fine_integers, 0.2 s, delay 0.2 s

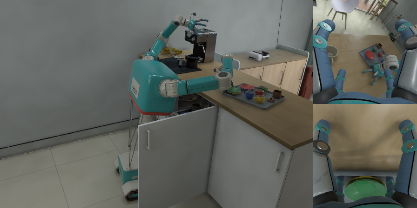R 524 -153 871, -1 0 -100, 94 -35 -1, 126, tips 0 -73 123, 73 0 123, 0 74 123, -73 0 123. L 491 162 1240, 84 -48 -24, 10 -31 95, 120, tips 0 67 123, 66 0 123, 0 -66 123, -67 0 123. Base. Camera -564 -1771 1618, 30 85 -43, 95 -32 3
52410,-15303,87141,-25814,-17863,88,12610,0,-7305,12324,7290,0,12271,0,7376,12287,-7304,0,12293,49104,16209,124014,17514,7686,8885,11969,0,6674,12315,6631,0,12339,0,-6635,12310,-6672,0,12327,0,0,0

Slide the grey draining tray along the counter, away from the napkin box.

48374,-9315,87144,-25752,-17874,107,12610,0,-7296,12329,7281,0,12278,0,6933,12486,-7273,0,12307,49118,16238,124004,17512,7689,8885,11990,0,6667,12319,6662,0,12330,0,-6668,12301,-6626,0,12319,1,0,1
